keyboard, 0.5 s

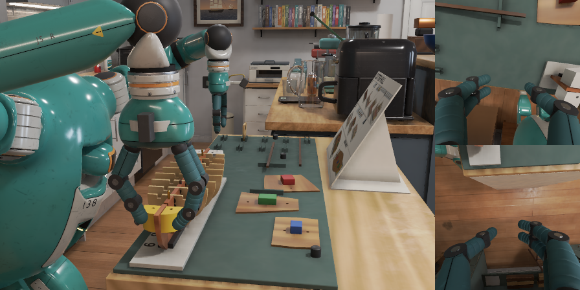R -71 218 557, 2 100 0, 99 -2 -16, 34, tips 0 -26 145, 12 25 146, -12 25 147. L 1 247 1302, 0 100 3, -8 3 -100, 57, tips 0 38 146, 12 -36 147, -12 -36 147. Base. Camera 384, 0 23 97, 100 0 0

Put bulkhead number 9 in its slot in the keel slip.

R> x1 L> d27 f9 w113 k1 q1 z11 thumb 0 5 0 index 0 -4 0 middle 0 -5 0
